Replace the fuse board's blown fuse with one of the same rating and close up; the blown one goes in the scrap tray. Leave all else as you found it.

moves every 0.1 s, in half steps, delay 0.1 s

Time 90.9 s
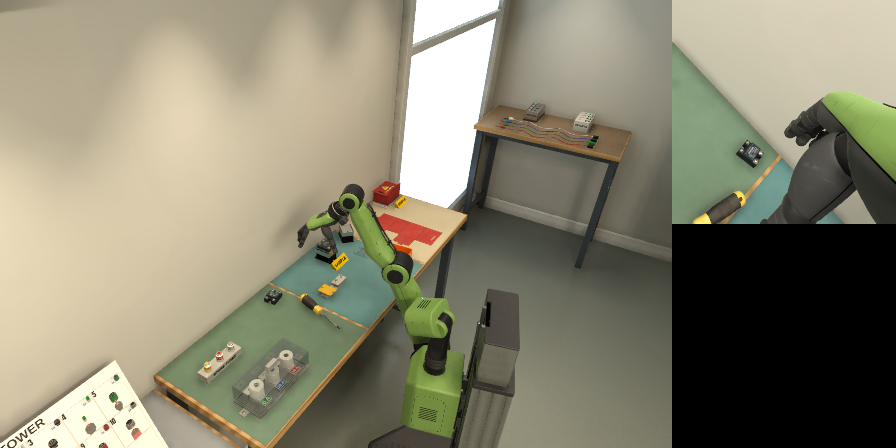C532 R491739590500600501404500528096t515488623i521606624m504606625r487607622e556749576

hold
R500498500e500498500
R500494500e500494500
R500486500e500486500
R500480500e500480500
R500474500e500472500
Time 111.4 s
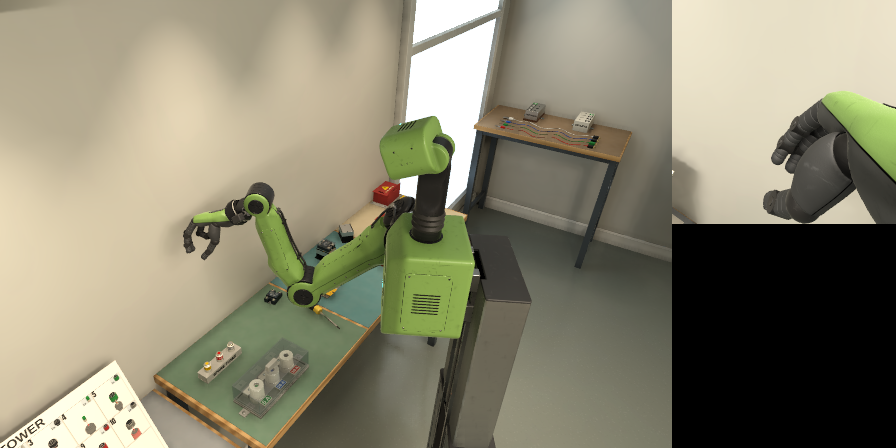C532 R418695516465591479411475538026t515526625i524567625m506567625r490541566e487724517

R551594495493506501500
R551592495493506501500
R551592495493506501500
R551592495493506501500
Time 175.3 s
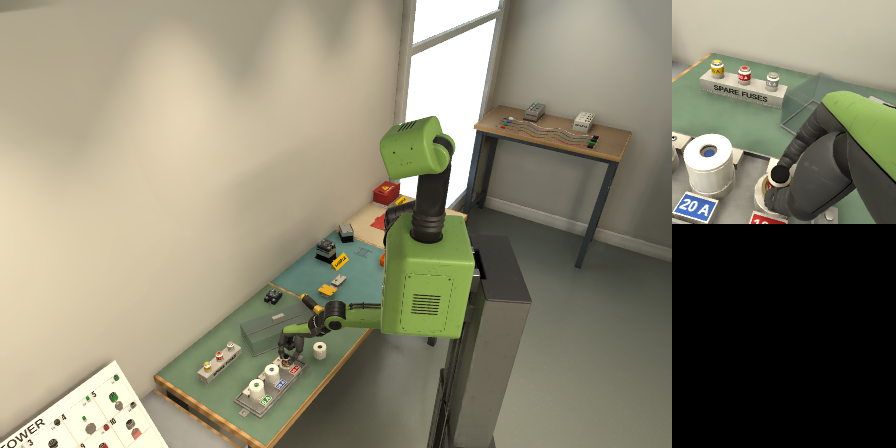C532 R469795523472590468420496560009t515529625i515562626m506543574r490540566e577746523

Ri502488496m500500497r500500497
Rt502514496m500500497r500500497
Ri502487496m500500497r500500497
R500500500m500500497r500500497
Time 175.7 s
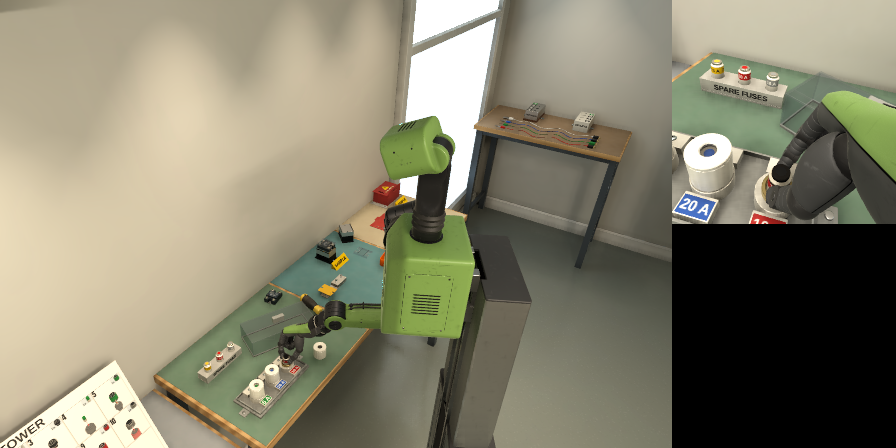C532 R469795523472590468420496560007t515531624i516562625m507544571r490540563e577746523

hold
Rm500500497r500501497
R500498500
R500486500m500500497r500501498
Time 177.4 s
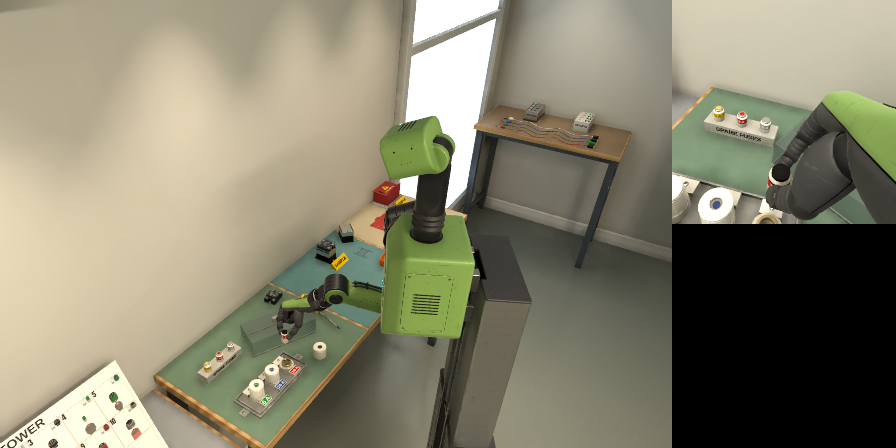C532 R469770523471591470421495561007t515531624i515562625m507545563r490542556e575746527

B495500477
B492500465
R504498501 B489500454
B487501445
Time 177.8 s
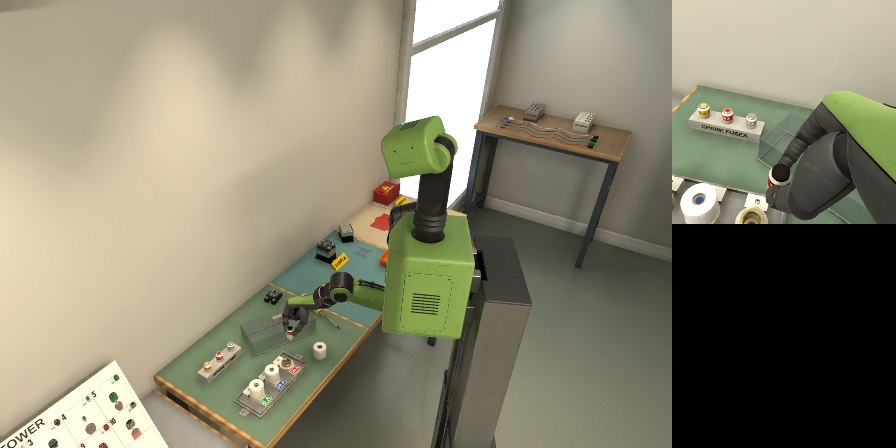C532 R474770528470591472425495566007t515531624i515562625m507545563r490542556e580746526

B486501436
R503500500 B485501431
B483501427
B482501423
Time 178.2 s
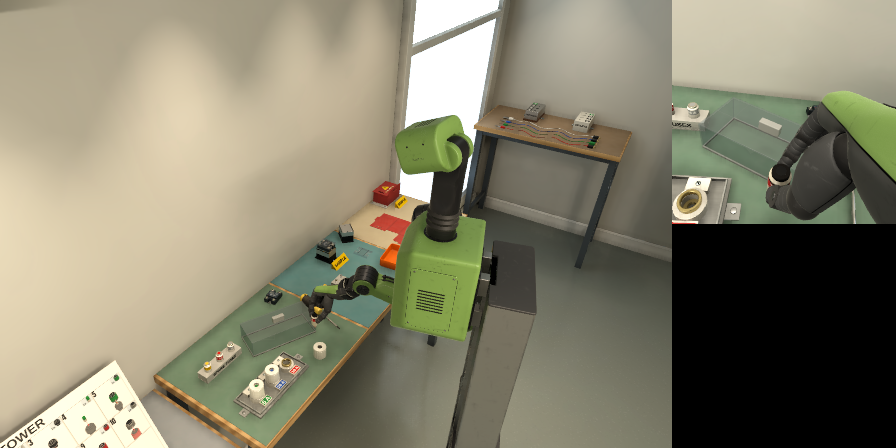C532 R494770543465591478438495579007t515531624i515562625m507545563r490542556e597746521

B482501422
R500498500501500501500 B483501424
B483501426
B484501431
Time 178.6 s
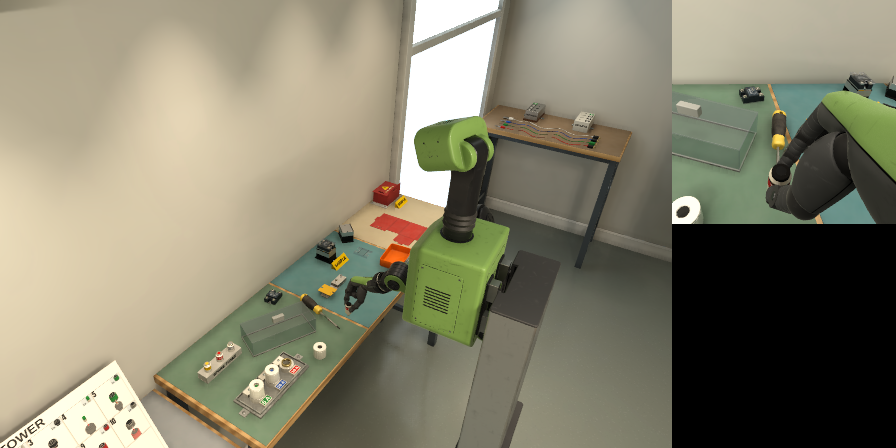C532 R520770556460591487458495591007t515531624i515562625m507545563r490542556e616746510

B486501438
B488501446
B490501456
B492501467
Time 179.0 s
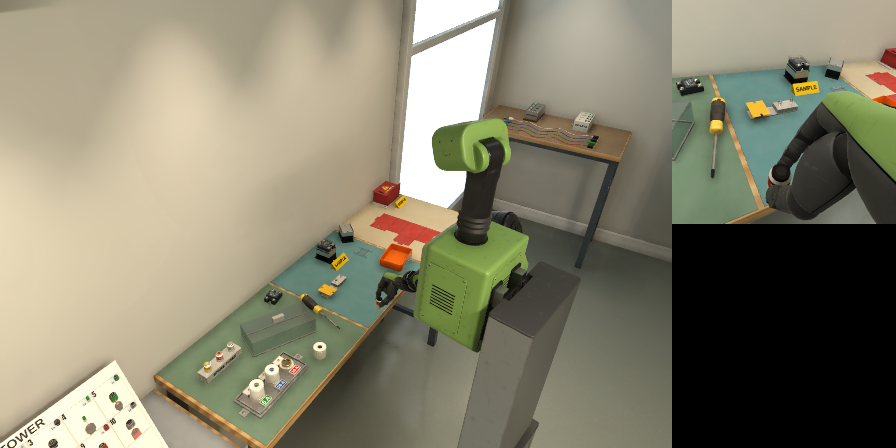C532 R544770561458591495476494597007t515531624i515562625m507545563r490542556e629746499

R497500500 B495501479
B498500491
R496500501 B507500495
B521500491
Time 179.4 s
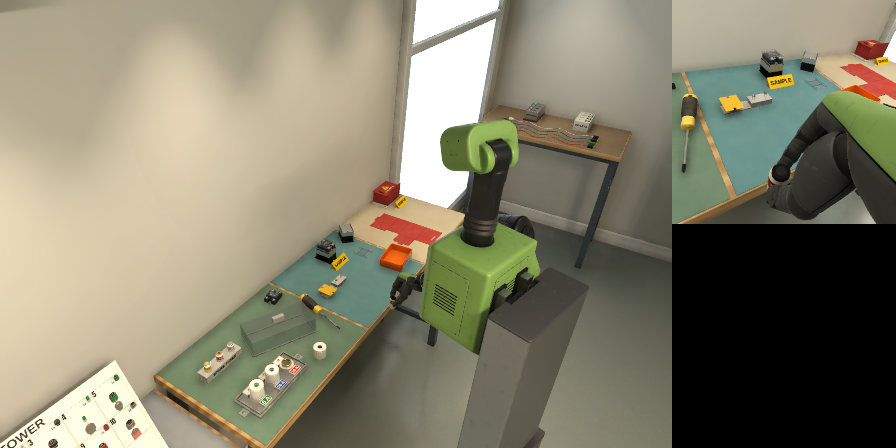C532 R553770562458591498483494598007t515531624i515562625m507545563r490542556e633746493

B533500484
R494504506499500499500 B536500481
B527500485
hold
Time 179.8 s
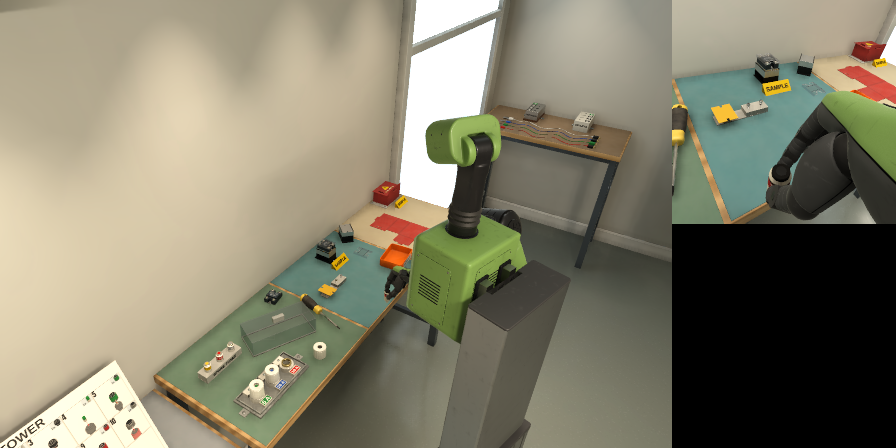C532 R548770573458591499487495599007t515531624i515562625m507545563r490542556e626746501

hold
R509494489
hold
hold
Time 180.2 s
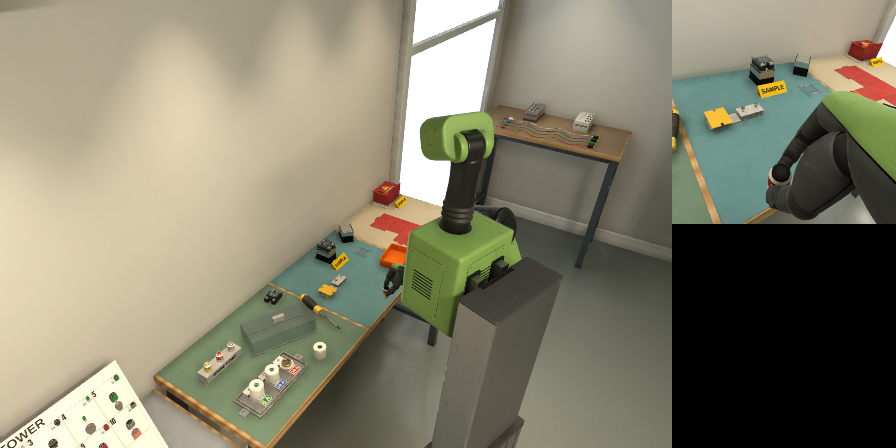C532 R549769574458591500488494599007t515531624i515562625m507545563r490542556e625746502

hold
hold
hold
hold
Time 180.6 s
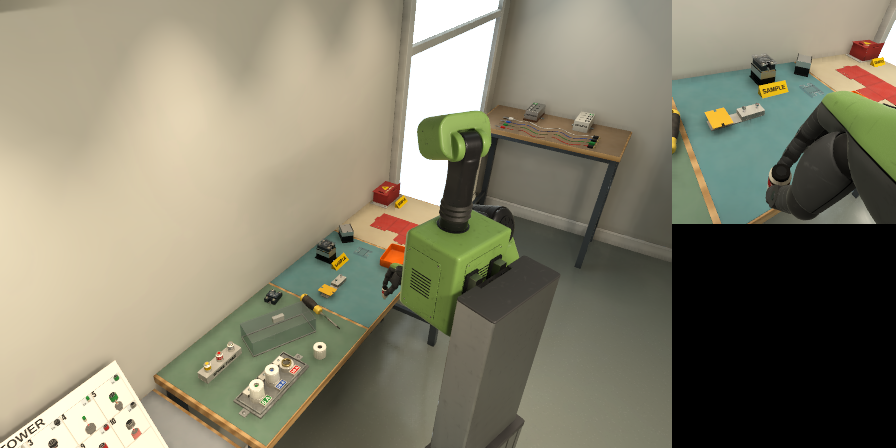C532 R548770575458591500488495599007t515531624i515562625m507545563r490542556e625746502

hold
R501500518503500497500
R508500537507498493500
R516500560510500490500
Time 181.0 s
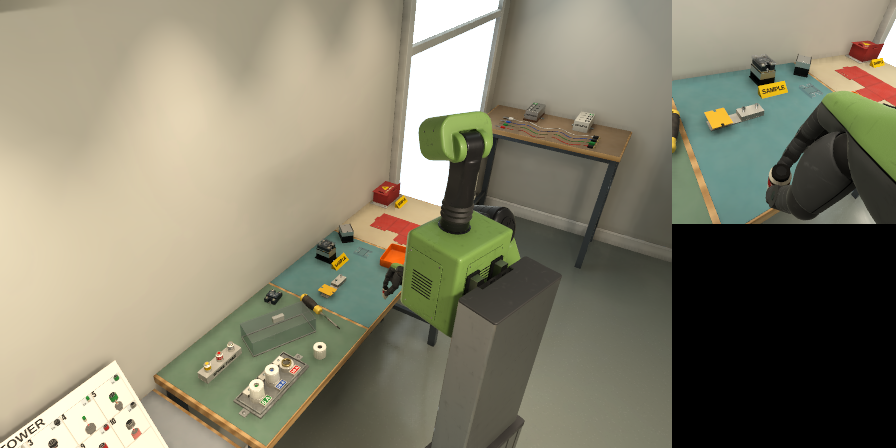C532 R548770576459591500488494599007t515531624i515562625m507545563r490542556e625746503

R521498582512502489500
R524498597510506487500
R524498602509510489500
R525498601510512493500
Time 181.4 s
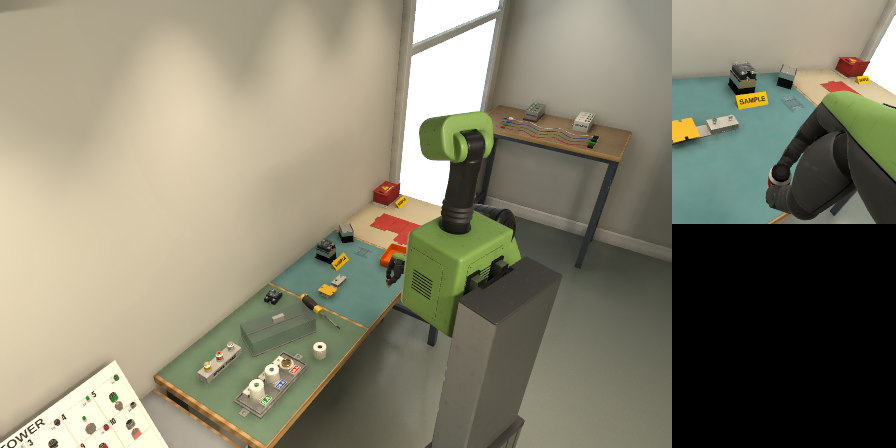C532 R552770593467594508489487599007t515531624i515562625m507545563r490542556e628745519

R528498601510514496500
R529498602508516500500t503513496r500501500
R529498602508518503500
R528500604506520506500
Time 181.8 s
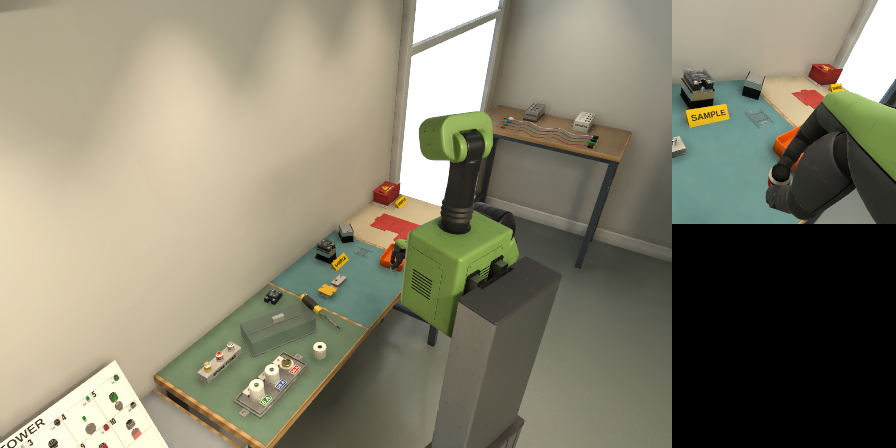C532 R558770615471594517498481598007t515531624i515562625m507545563r490543556e628742534

R528502604506522509500
R529506602501524510500
R531512601498526510500
R529518600496528510500
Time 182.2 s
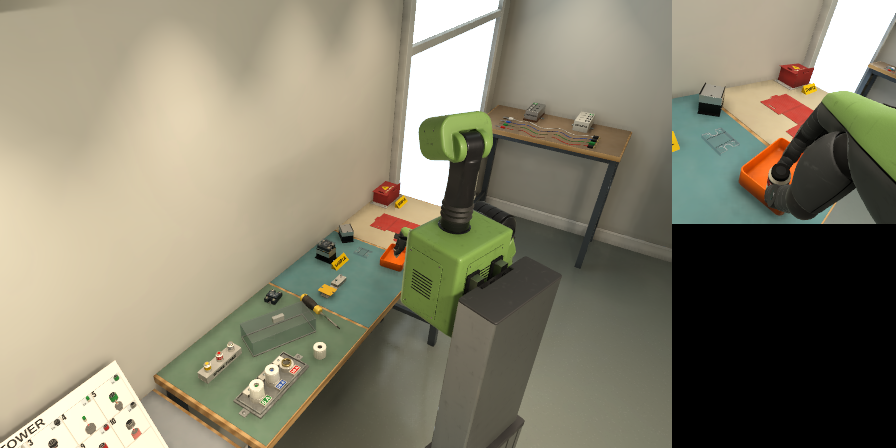C532 R563772637469592525516479597007t516531624i515562625m507545563r490543556e625738546

R527524597493528510500
R523526587490528510500
R521524574490526510500
R516518551491520508500
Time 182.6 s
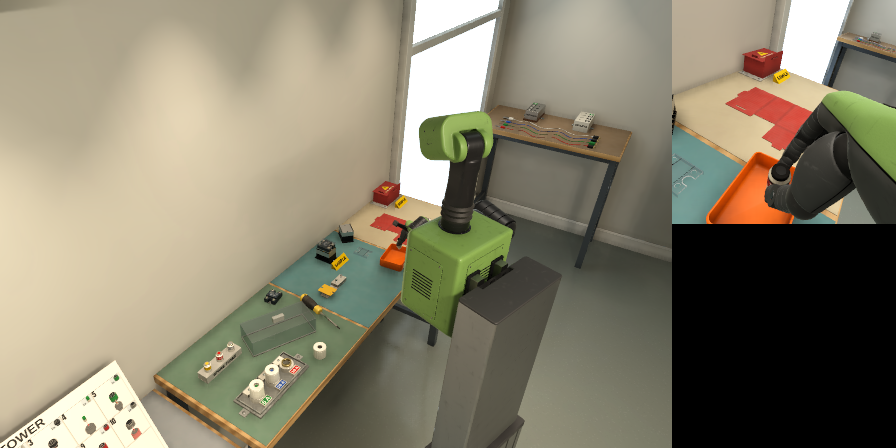C532 R568777658467591526537486592007t516531624i515562625m507545563r490543556e613735558

R511512531493514504500
R508504514
R504500504500502500500
Rt500513496
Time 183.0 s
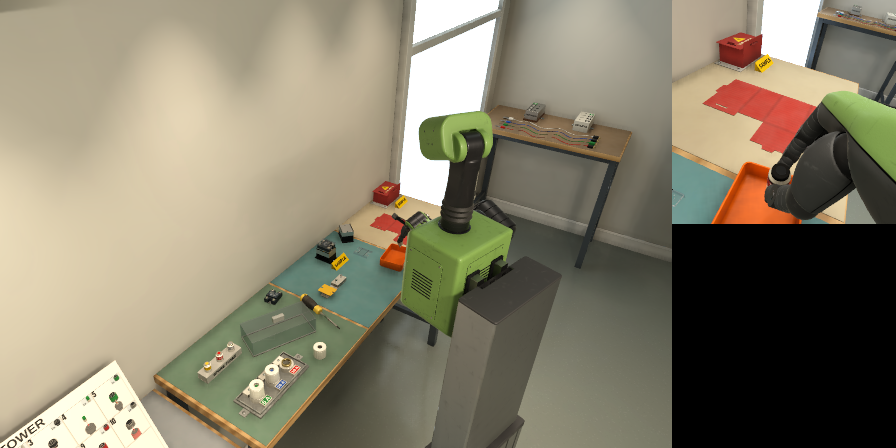C532 R571780666467591525547493588007t516531624i515562625m507545563r490543556e607731565

hold
R501502499
R497514497500498500500
R493530498499496501500
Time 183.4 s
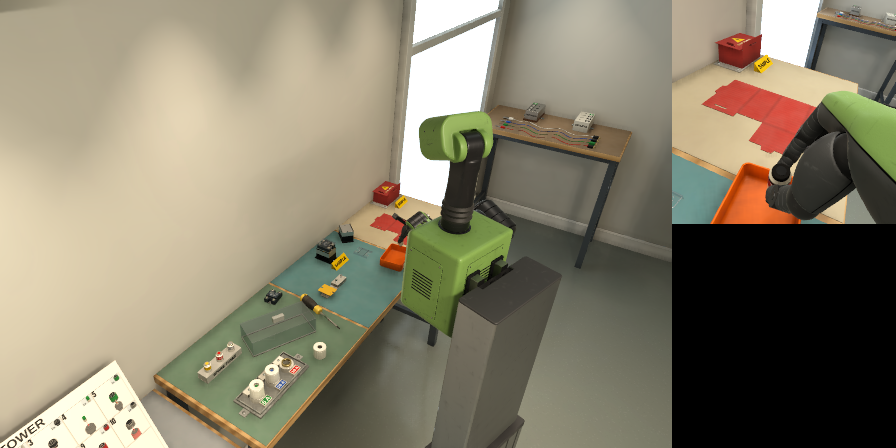C532 R571780666467591525547493588007t515532624i515562625m507545563r490543556e607731565

R489548497497496503500
R487560496497494503500
R487554496
R493538498499496501500
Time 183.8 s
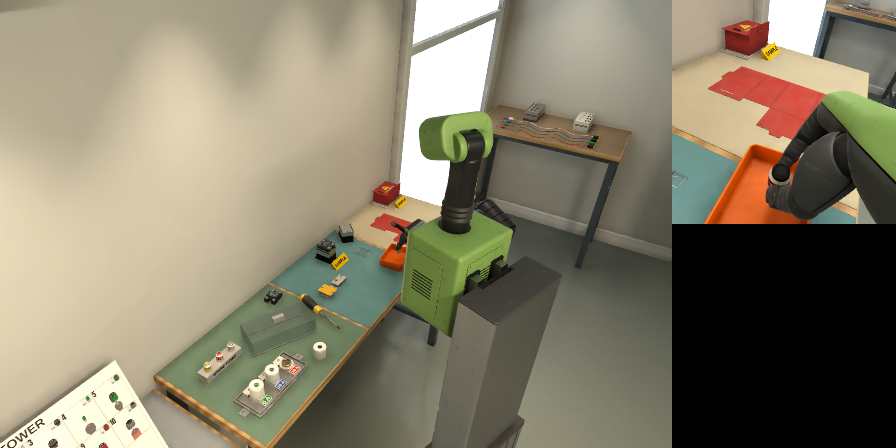C532 R569790665464591523544495590007t515532624i515562625m507545563r490543556e602731565

R497524497
R500514500
R500508500
hold
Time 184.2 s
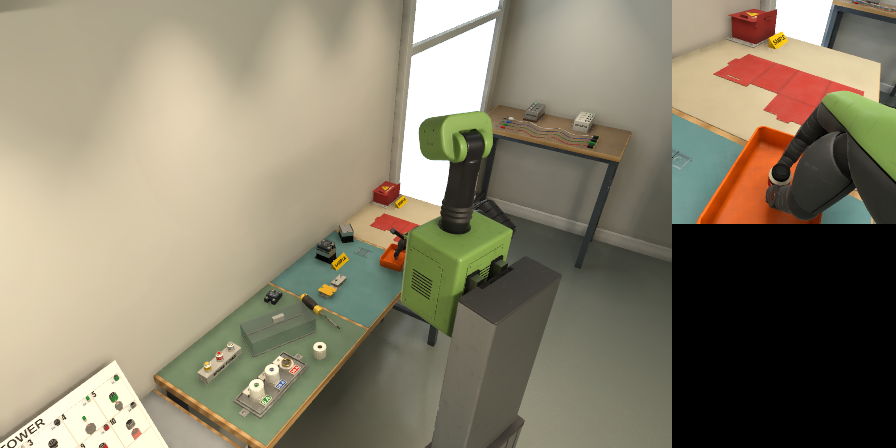C532 R568796665463591521542496591007t515532624i515562625m507545563r490543556e599730566

hold
hold
Rt501510498i501490497
R500502500500500500500t500503499i500496499
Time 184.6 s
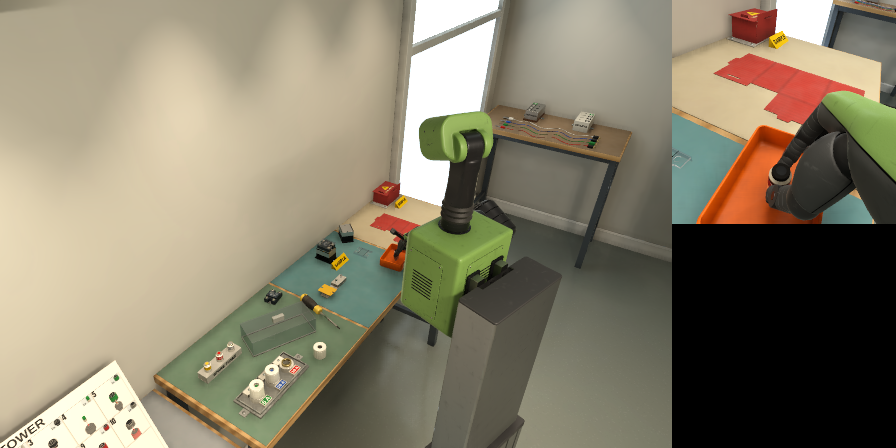C532 R568796665463590521542496591007t515532624i515562625m507545563r490543556e599730566

Rt500499500i500501500
Rt500498500i500502500
Rt500497500i500503500
R500500500t500496500i500504500
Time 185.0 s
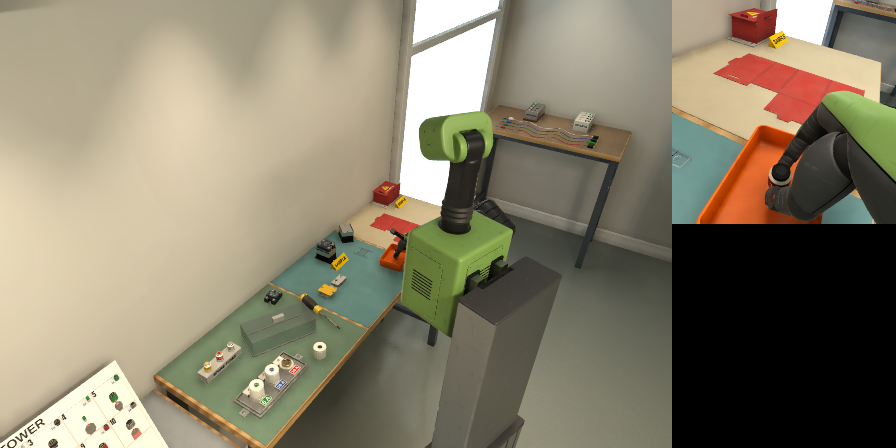C532 R568797665463590521542496591010t515530624i515564625m507545563r490543556e599730566

Rt500492500i500509500m500499505r500498504
Rm500499506r500499505
Rt500495500m499500507r500499505
Rm499500506r500499506
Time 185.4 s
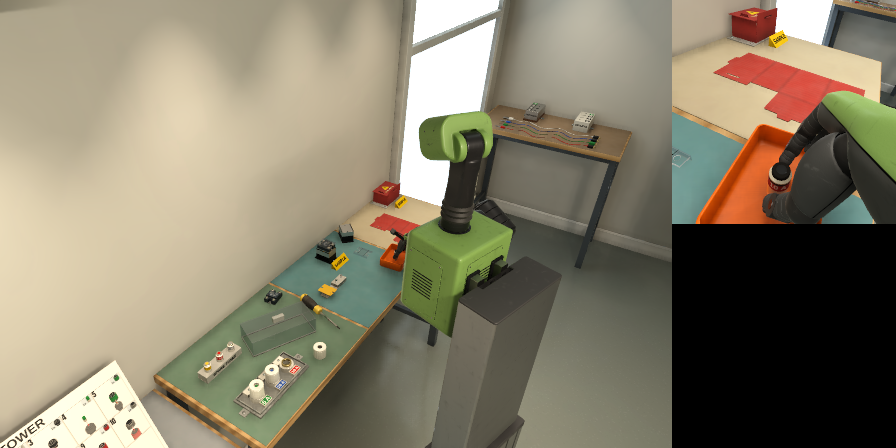C532 R568797665463590521542496591021t515522624i515572625m507544567r490542559e599730566

R500496500m500500505
R500486500m500500502r500499504
R500472500501500499500m500500502
R500448497503500497500
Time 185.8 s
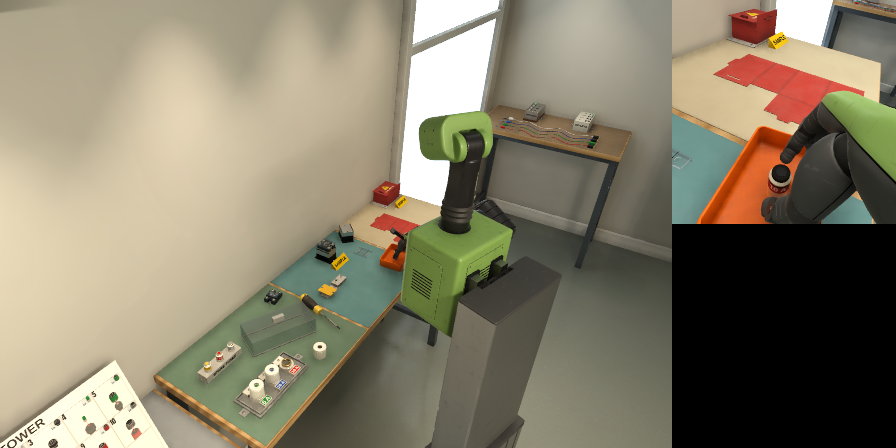C532 R568795665463590522542496591023t515521624i515574625m506544573r490541565e599731566

R496424496503502497500
R485414484503502497500
R474416473503498497500
R467438463504490496500
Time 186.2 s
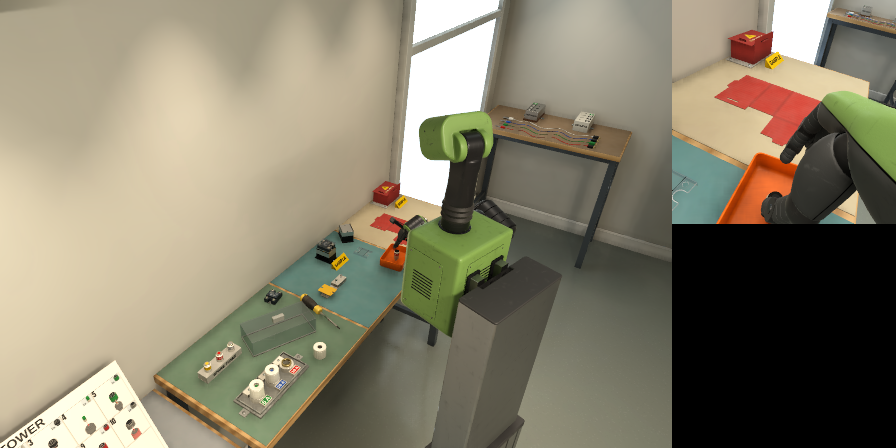C532 R567781664465591524543493590023t515520624i515574625m506544574r490540566e606732563

R458460457507480493500
R447480445507474493500
R437488435506472494500
R433496428503472497500
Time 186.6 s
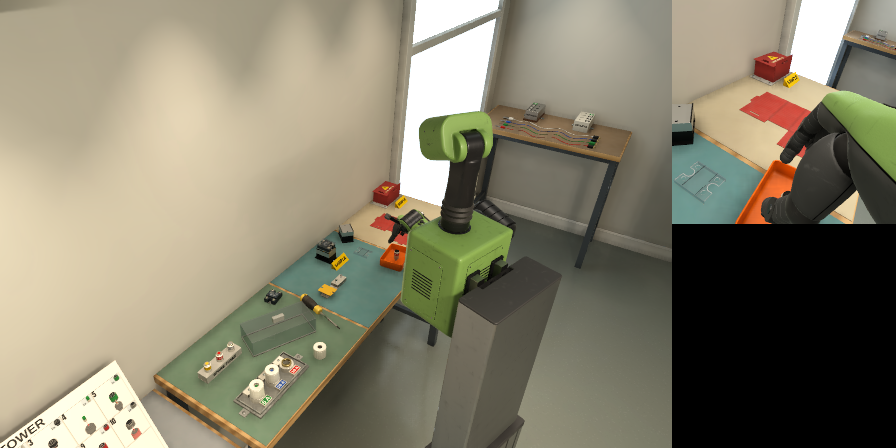C532 R558770654466591524531487594023t515520624i515574625m506544574r490540566e609736558

R431500425500474497500
R431502425500474497500
R431504425499474496500t500501500
R431510425496476499500i500499500
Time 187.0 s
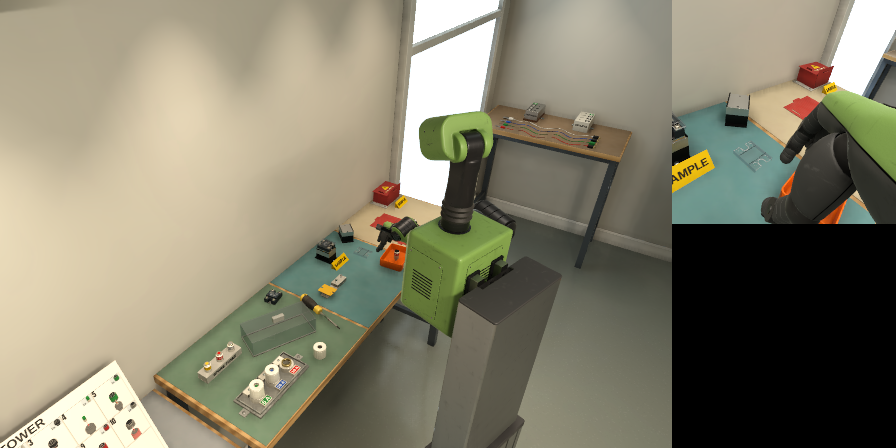C532 R544770638465592518511485598023t515520624i515574625m506544574r490540566e606742549

R429512427496478501500
R435518430493484504500
R442522437489488505500
R454518453490492504500
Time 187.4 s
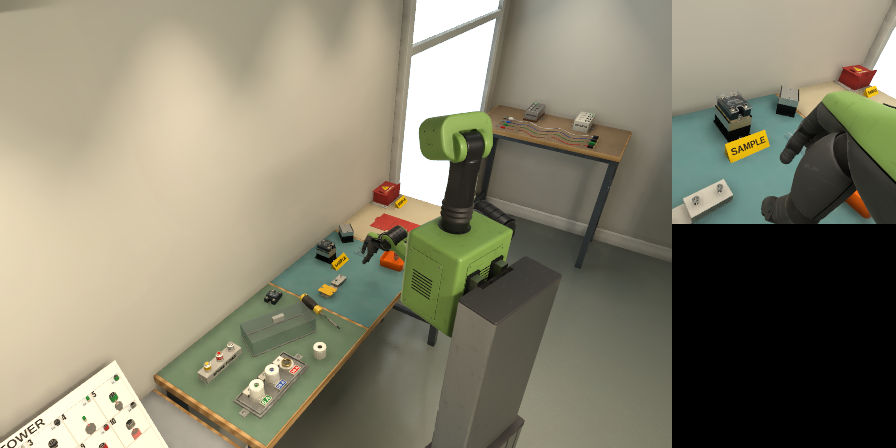C532 R530772622462592509496488599022t515521624i515573625m506544574r490540566e598746539

R469514468493496504500
R485510484496498501500
R494504494
hold
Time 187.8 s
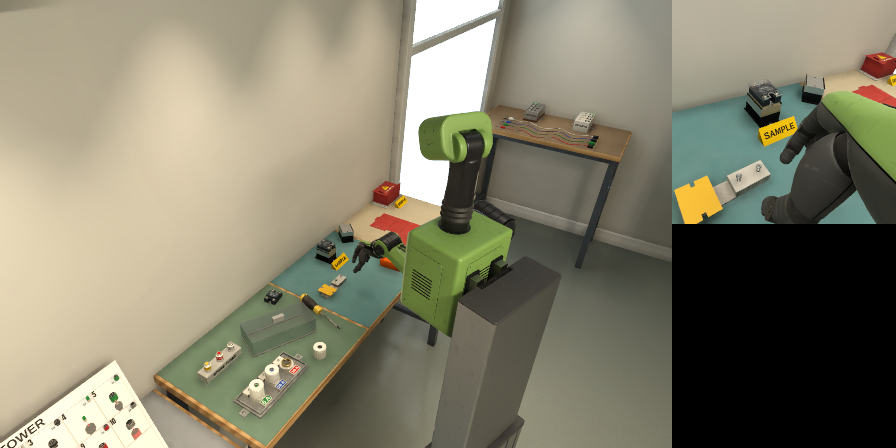C532 R523776615460592503492493599022t515521624i515573625m506544574r490540566e593748534

hold
B496500502
B484500506
B470500513
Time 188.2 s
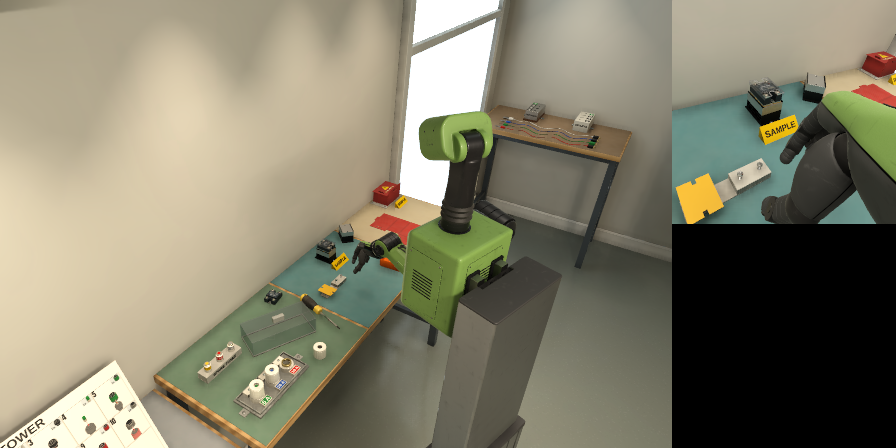C532 R524776614460592503492494599022t515521624i515573625m506544574r490540566e594748534

Rt500499500 B465499519
B472499518
B486499510
B499500509
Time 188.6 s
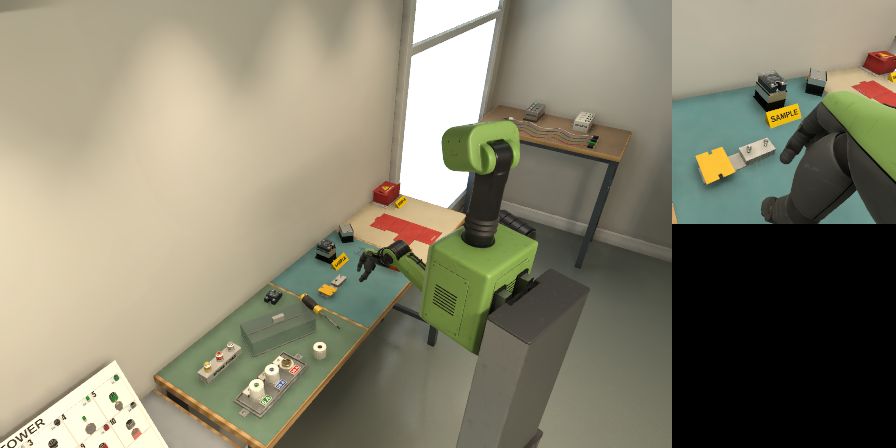C532 R528774601460591502488493599023t515521624i515573625m506544574r490540566e600748525

B506500515
B508500526
R499498496 B509500537
B511500548
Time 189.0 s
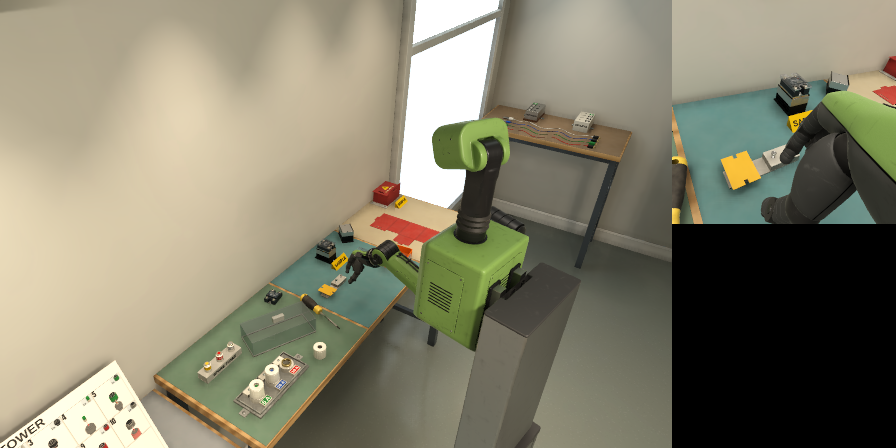C532 R516776600460592498481494598023t515520624i515573625m506544574r490540566e595748526

B513500557
R494502503 B514500565
B516501571
B517501576
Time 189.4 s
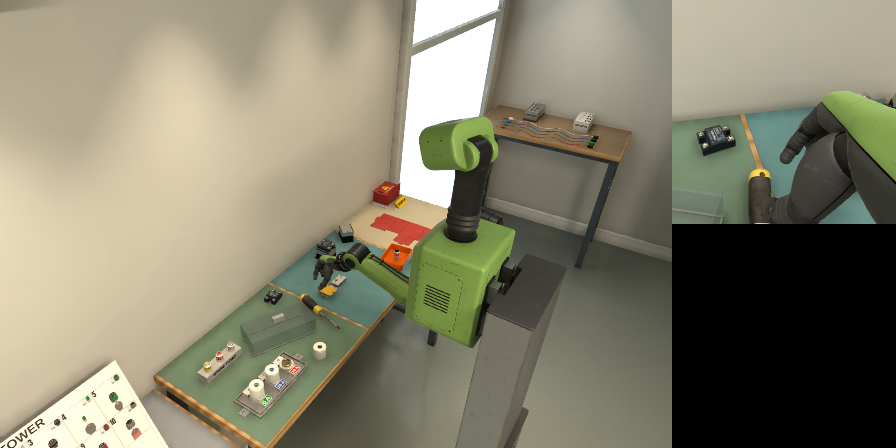C532 R487776589461592491464494593023t515520624i515573625m506544574r490540566e579748531

B517501577
R500500497 B517501575
B517501574
B515501570
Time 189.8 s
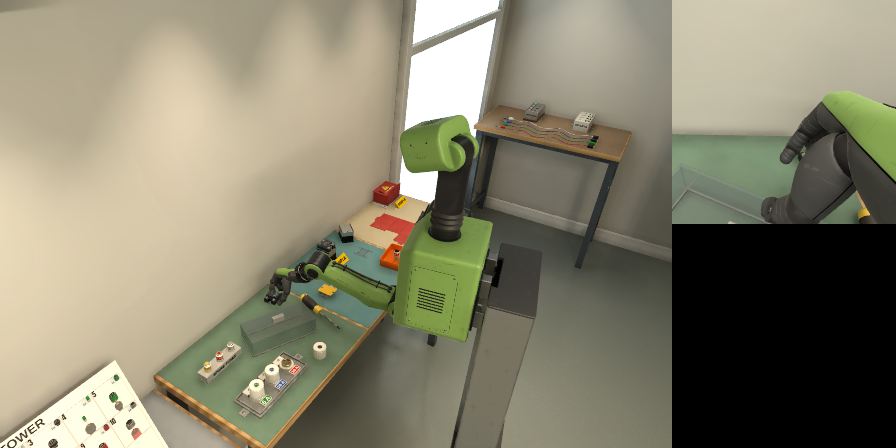C532 R454775567464592482443494582023t515520624i515573625m506544574r490540566e557748532

B514501566
B513501558
R501498499 B511500548
B508500537
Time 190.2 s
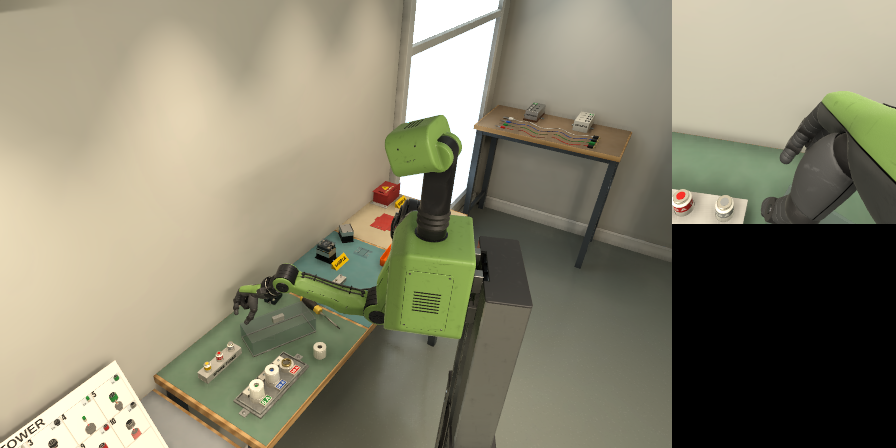C532 R431776544468592476429494570023t515520624i515573625m506544574r490540566e538748530

B505500527
R504498501 B503500515
R504498501
hold
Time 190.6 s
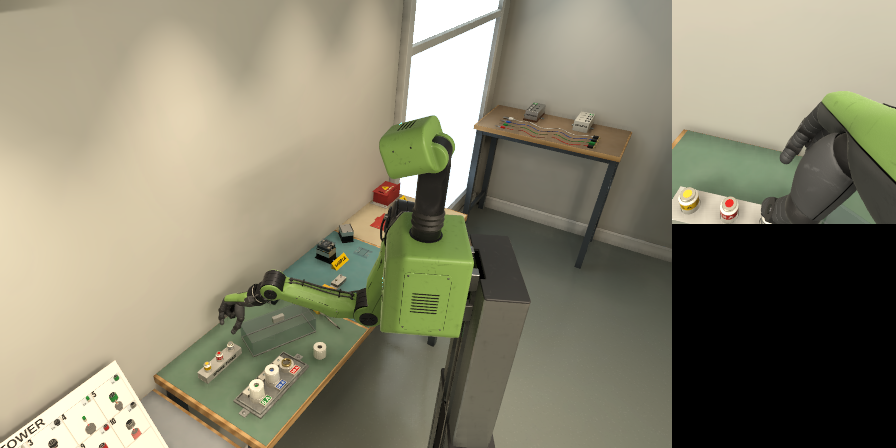C532 R424775535470592474424493565023t515520624i515573625m506544574r490540566e531748528

hold
hold
hold
R494514491500498500500
R489530483497496500500
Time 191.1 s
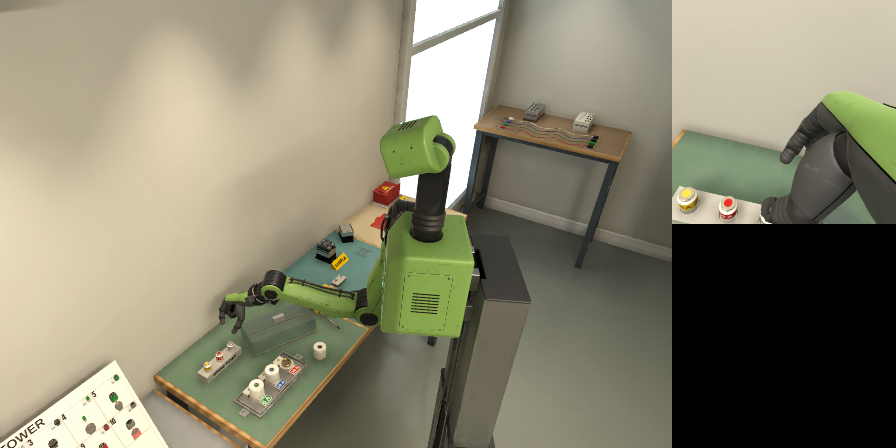C532 R425775536470592474424493565023t515520624i515573625m506544574r490540566e531748528

R482546473497494500500
R478556468497494500500
R481552474497496500500
R486540480499496501500
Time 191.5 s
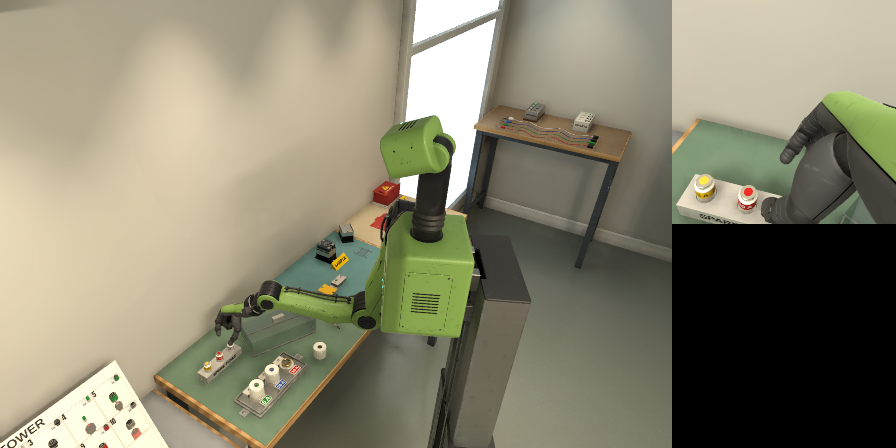C532 R421785530471591471422495562023t515520624i515573625m506544574r490540566e529748523

R490532487499498501500
R490530490
R490528490497498500500
R490526490
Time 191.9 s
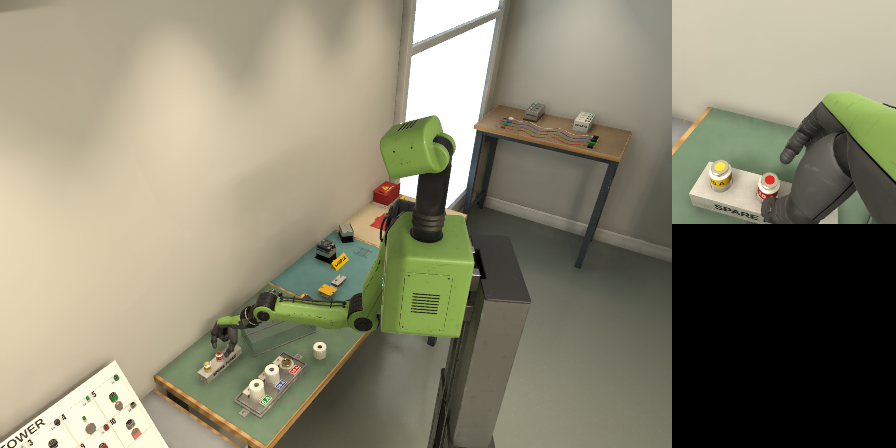C532 R419793527471591469421495561023t515520624i515573625m506544574r490540566e526747521

R494516494
hold
hold
Rt500504500i500496500
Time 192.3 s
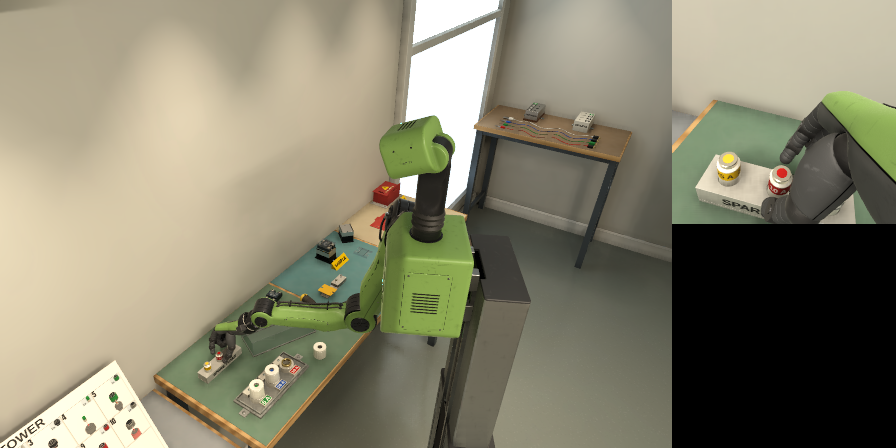C532 R417796525472590468420496560023t515520624i515573625m506544574r490540566e524747520

Rt500505500i500495500
Ri500495500
Rt500504500i500495500
Rt500504500i500495500
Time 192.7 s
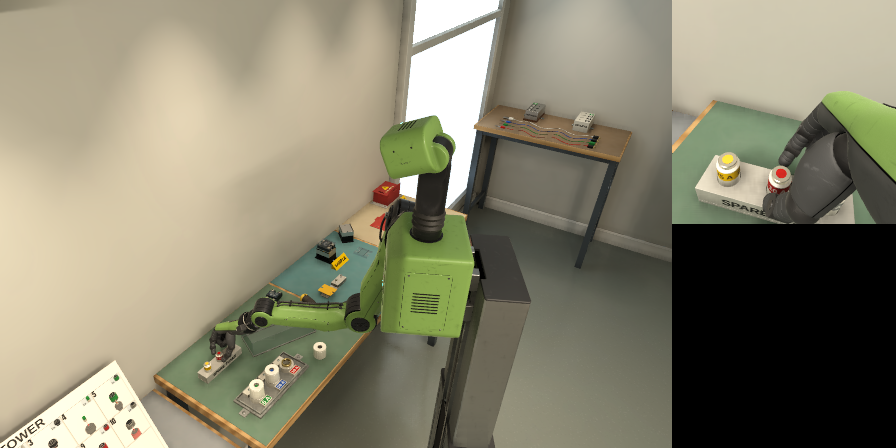C532 R417796525472590468420496560017t515525624i516569625m506544574r490540566e524747520

Rt500504500i500495500
Rt500504500i500495500
Rt500504500i500495500
Rt500499500i500494500
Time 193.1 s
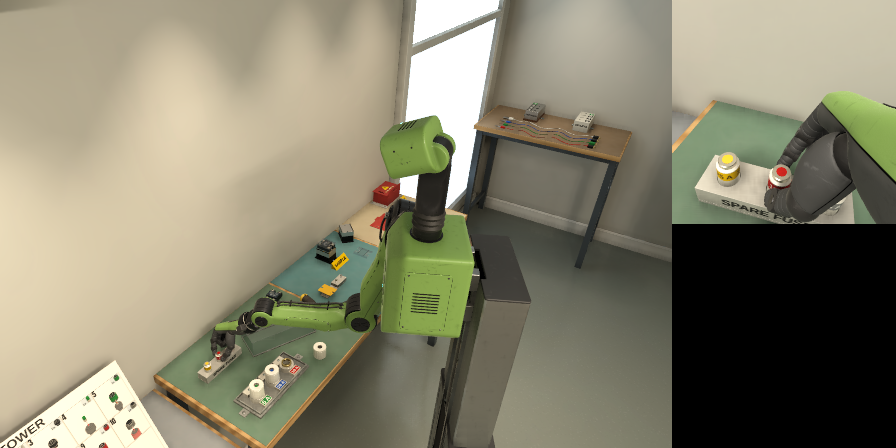C532 R417796526472590468420496560010t515529624i516563626m506544574r490540566e524747520

Rt500504499i500495498
Rt501511497i502491496m500500497r500500497
Rt501517495i502488495
Rm500500497r500500497
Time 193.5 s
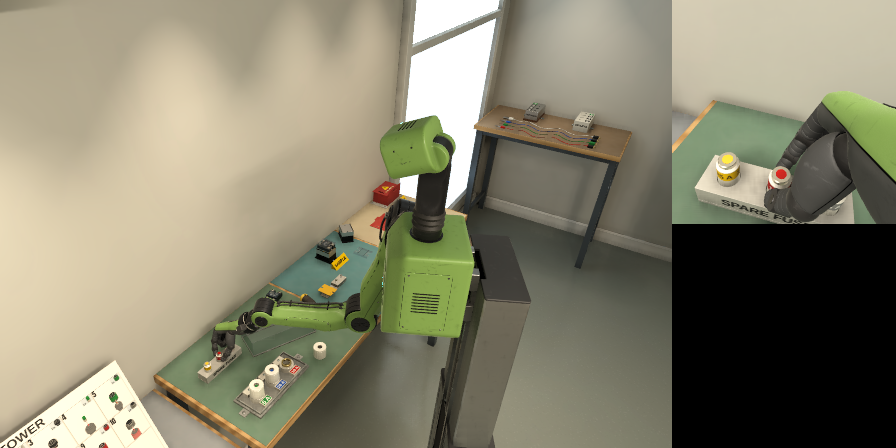C532 R417796526472590468420496560009t515529624i516560625m506544574r490540565e524747520

Rm500500497r500500497
Rm500500497r500500497
R500500500i502487496m500500497r500500497
hold
